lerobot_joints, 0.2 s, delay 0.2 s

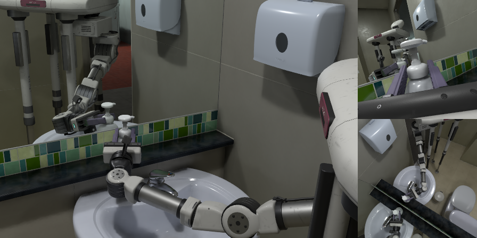R joints -86 63 18 34 58 60 93, 555 746 1027, 92 25 29, 27 -96 0, 41. Torso joints 612. Camera -627 294 1550, 91 21 -35, 23 -97 2
{"j1.pos": -86.3, "j2.pos": 63.3, "j3.pos": 18.0, "j4.pos": 34.0, "j5.pos": 57.9, "j6.pos": 60.5, "j7.pos": 92.8, "grip.pos": 37, "t1.pos": 611.7}

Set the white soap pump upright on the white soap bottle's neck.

{"j1.pos": -86.1, "j2.pos": 63.5, "j3.pos": 17.7, "j4.pos": 32.9, "j5.pos": 57.6, "j6.pos": 60.9, "j7.pos": 93.8, "grip.pos": 28, "t1.pos": 611.6}
